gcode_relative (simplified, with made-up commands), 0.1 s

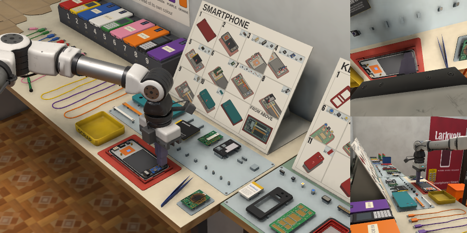R 689 -164 25, -1 0 -100, -27 -96 0, 0. Camera -232 -897 949, 67 49 -56, 57 -82 -5

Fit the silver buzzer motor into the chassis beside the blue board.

G91 G1 X0.9 Y0.0 Z1.8
